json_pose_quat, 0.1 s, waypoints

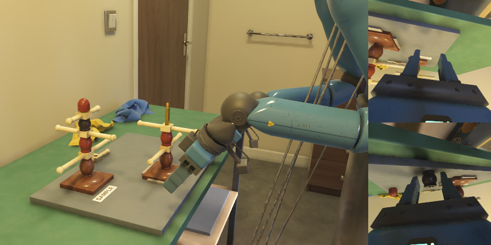R 331 -79 40, 61 35 -71, -50 87 0, 48. L 311 230 102, 59 0 -81, 0 100 0, 42. Base. Camera 66 898 480, 31 -90 -32, -94 -34 4
{"right": {"position": [0.331, -0.079, 0.040], "rotation": [0.369, -0.240, 0.892, 0.098], "gripper": 0.048}, "left": {"position": [0.311, 0.230, 0.102], "rotation": [0.308, 0.002, 0.951, 0.000], "gripper": 0.042}, "base": [0.000, 0.000, 0.000]}

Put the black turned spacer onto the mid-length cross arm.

{"right": {"position": [0.331, -0.078, 0.039], "rotation": [0.370, -0.243, 0.891, 0.099], "gripper": 0.010}, "left": {"position": [0.311, 0.229, 0.103], "rotation": [0.309, 0.002, 0.951, 0.002]}}
